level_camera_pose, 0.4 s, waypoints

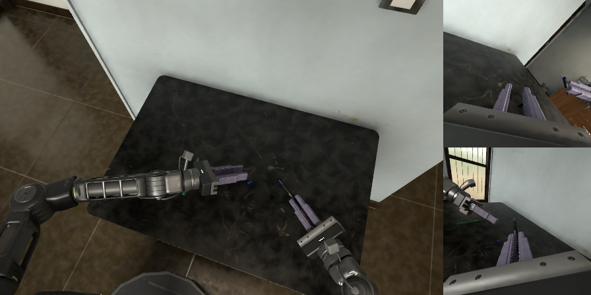R 172 840 238, -39 29 87, 76 -43 48, 9. L 21 904 353, 93 29 23, 34 -44 -83, 27. Camera 1010, -4 90 44, 100 4 0
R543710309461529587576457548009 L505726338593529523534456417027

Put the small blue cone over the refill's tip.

R546709306467531589581461544000 L507731338582554521542470414027
